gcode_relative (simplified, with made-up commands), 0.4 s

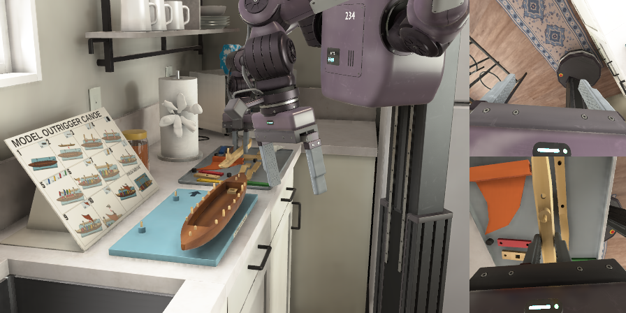R 209 -476 84, 0 0 -100, -81 59 0, 22. L 426 347 233, -18 12 -98, 19 -97 -16, 110. Base. Camera 803 1086 487, -33 -91 -25, -94 34 0

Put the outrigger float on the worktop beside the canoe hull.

T1 G91 G1 X87.1 Y65.2 Z2.9 A0.3 B0.0 C0.9 S0.0
T2 G91 G1 X-0.5 Y0.5 Z0.0
